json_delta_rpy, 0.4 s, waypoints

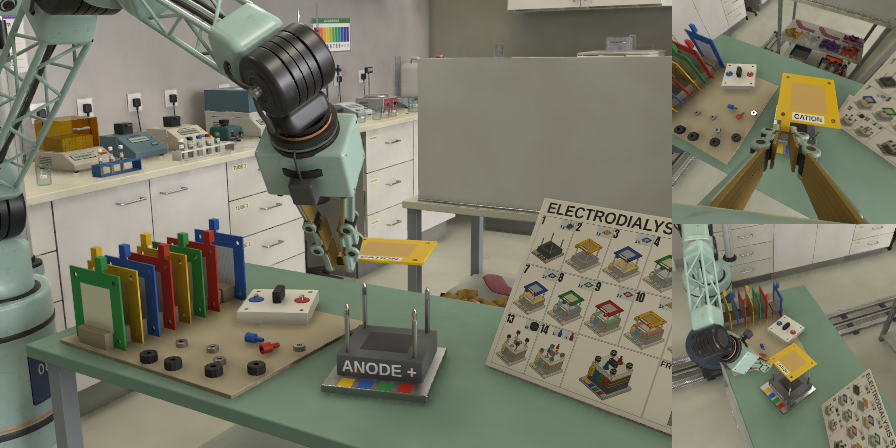R 830 -346 1078, 8 57 -82, 99 -14 0, 16. Base. Camera 1005 -1465 1397, -15 96 -23, 99 15 -3

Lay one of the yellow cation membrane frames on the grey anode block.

{"arm": {"position": {"x": -0.1, "y": -0.2, "z": -104.0}, "rotation": {"roll": 0.4, "pitch": -0.1, "yaw": 0.1}, "grip": 0.06}, "base": {"forward": 0.0, "left": 0.1, "turn_left": 0.0}}
